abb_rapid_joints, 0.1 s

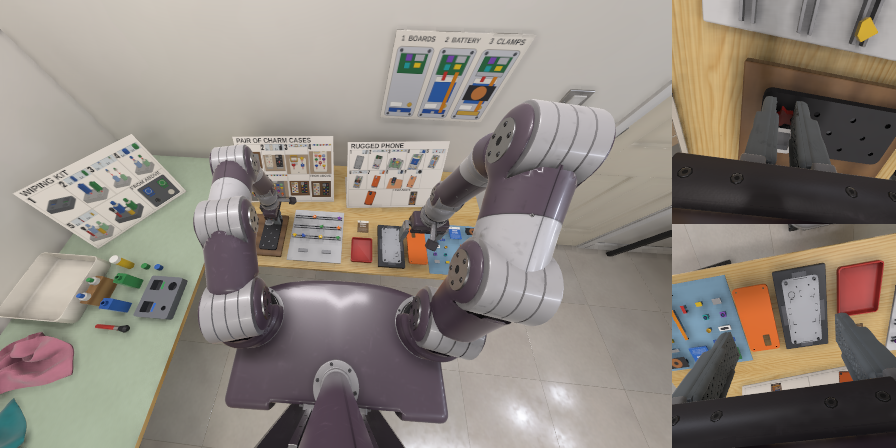R joints 11 13 29 121 0 17 -11, 336 -241 1050, 0 0 -100, 0 100 0, 94. L joints 13 67 16 76 0 21 76, 487 289 852, 0 0 -100, -100 1 0, 17. Torso joints 848. Base. Camera 9 4 1706, 48 3 -88, 6 -100 0
T_ROB_R: MoveAbsJ [10.9,12.5,29.1,121.2,0.1,17.2,-11.0], vmax, fine, tool0;
T_ROB_R: g_MoveTo 94.0;
T_ROB_L: MoveAbsJ [13.2,67.0,16.5,75.7,0.0,20.5,76.0], vmax, fine, tool0;
T_ROB_L: g_MoveTo 16.6;
Set_torso [848.5];
Set_base [0.0,0.0,0.0];

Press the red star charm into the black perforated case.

T_ROB_L: MoveAbsJ [13.1,67.0,16.5,75.8,0.0,20.5,76.0], vmax, fine, tool0;
T_ROB_L: g_MoveTo 0.0;
